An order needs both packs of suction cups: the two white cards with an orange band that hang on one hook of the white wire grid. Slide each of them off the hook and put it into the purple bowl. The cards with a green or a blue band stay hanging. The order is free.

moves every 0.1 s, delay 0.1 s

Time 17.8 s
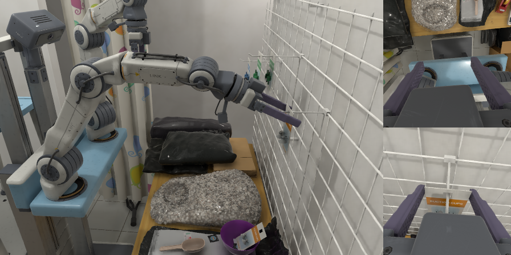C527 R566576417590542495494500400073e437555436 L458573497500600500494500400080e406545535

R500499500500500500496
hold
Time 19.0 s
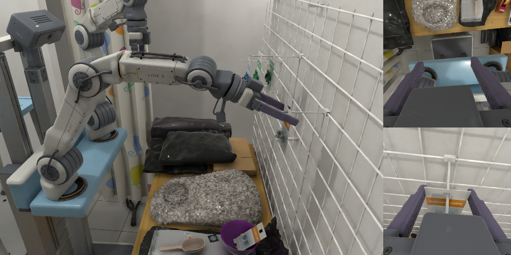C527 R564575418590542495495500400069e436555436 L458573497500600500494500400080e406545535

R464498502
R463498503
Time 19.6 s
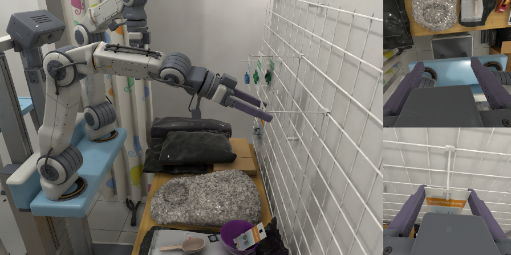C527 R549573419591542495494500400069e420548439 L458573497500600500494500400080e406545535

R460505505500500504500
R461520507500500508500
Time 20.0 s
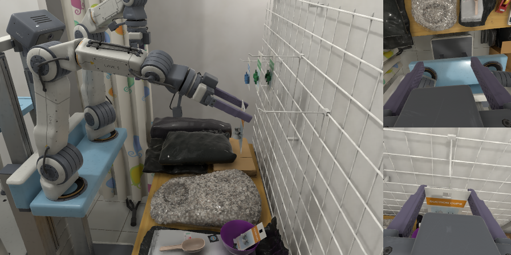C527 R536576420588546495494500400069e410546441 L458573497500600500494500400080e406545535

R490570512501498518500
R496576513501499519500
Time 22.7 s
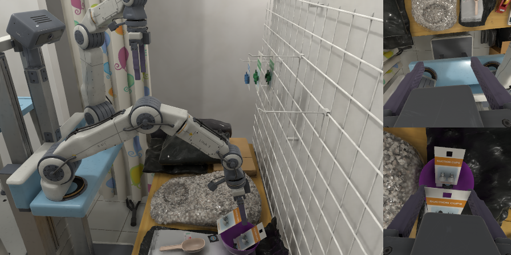C527 R547686446522598501501501400069e470587445 L458573497500600500494500400080e406545535

R530533500499500500500
R528538500
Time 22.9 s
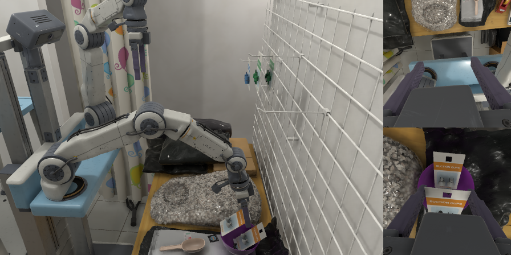C527 R551690446522598501501501400069e473592445 L458573497500600500494500400080e406545535

R520537500
R513534500500500500500
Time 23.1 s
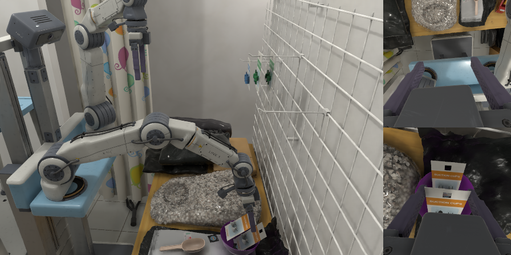C527 R556696446521598500502500400069e476601445 L458573497500600500494500400080e406545535

R507527500
R504520500
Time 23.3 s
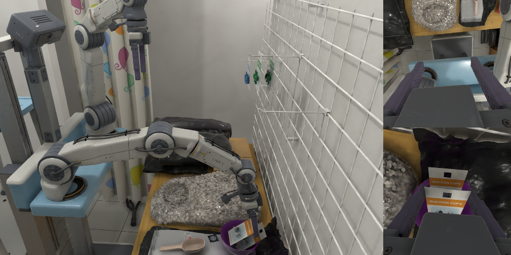C527 R559702446521598500501500400069e478608445 L458573497500600500494500400080e406545535

R502512500
R501506500500500500511
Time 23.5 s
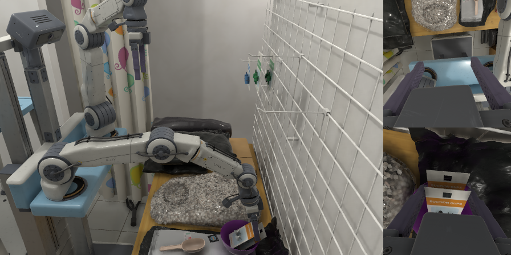C527 R559705446521598500502500400069e479612445 L458573497500600500494500400080e406545535

hold
hold
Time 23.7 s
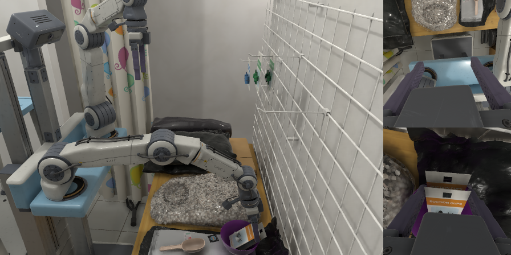C527 R560707446521598500502500400070e479614445 L458573497500600500494500400080e406545535

hold
hold
hold
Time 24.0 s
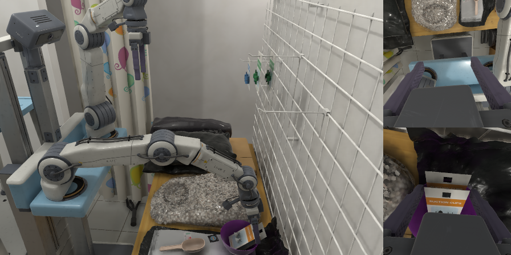C527 R560707446521598500502500400080e479614445 L458573497500600500494500400080e406545535

R498495500
R497488500
R494475500
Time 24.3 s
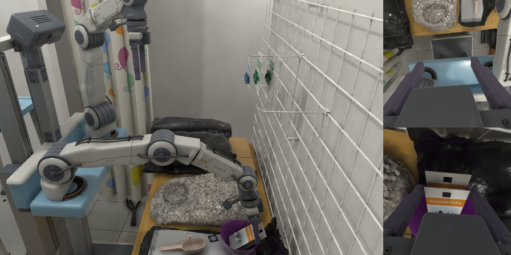C527 R559707446521598500502500400080e479614445 L458573497500600500494500400080e406545535

R491464500
R485458500
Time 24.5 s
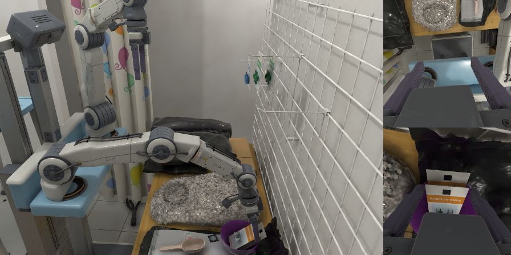C527 R559704446521598500502500400080e479610445 L458573497500600500494500400080e406545535

R478455501
R470455501
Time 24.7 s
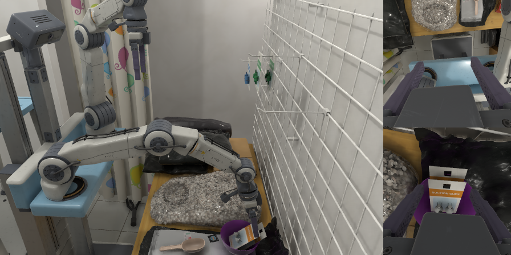C527 R557697446522598500502500400080e477603445 L458573497500600500494500400080e406545535

R464455502
R460459502
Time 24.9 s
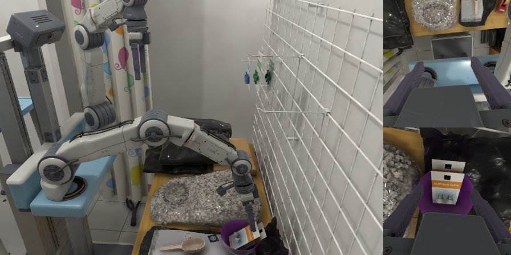C527 R553690446522598500502500400080e473594445 L458573497500600500494500400080e406545535

R460464503
R467473502
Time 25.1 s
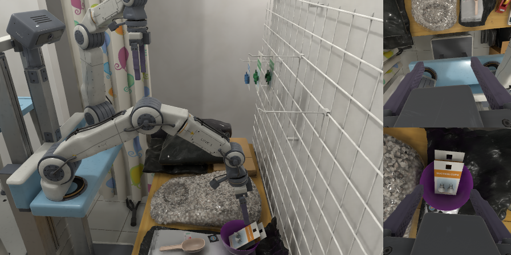C527 R547683446522598500501500400080e468585445 L458573497500600500494500400080e406545535

R476481502
R486490501
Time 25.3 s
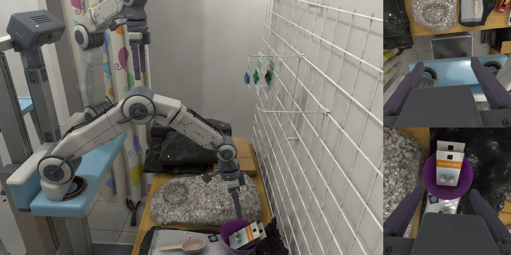C527 R540678447522598500501500400080e464577445 L458573497500600500494500400080e406545535

hold
hold
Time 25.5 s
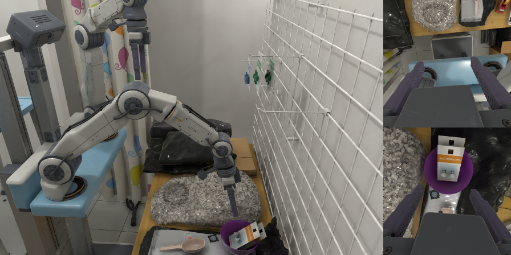C527 R538675447522598500501500400080e461574445 L458573497500600500494500400080e406545535

hold
hold
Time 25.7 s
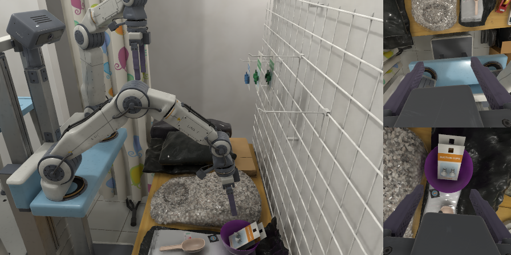C527 R537675447521598500502500400080e461574445 L458573497500600500494500400080e406545535

hold
hold
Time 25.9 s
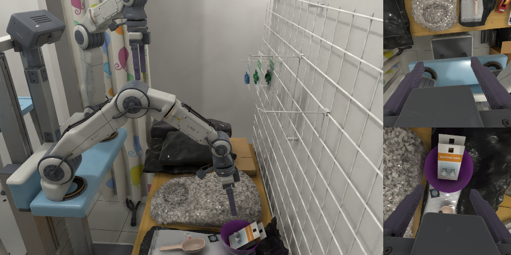C527 R537675447521598500502500400080e461574445 L458573497500600500494500400080e406545535

hold
hold
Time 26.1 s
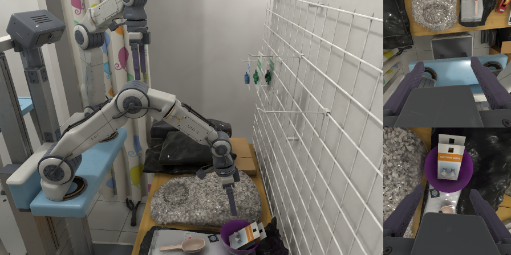C527 R537675447521598500502500400080e461574445 L458573497500600500494500400080e406545535

hold
hold
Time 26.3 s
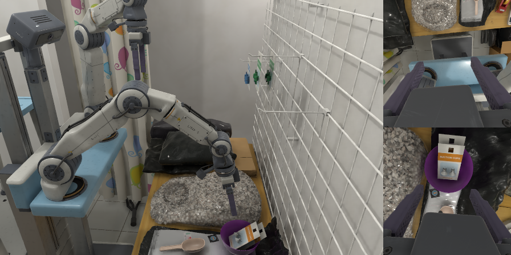C527 R537675447521598500502500400080e461574445 L458573497500600500494500400080e406545535

done
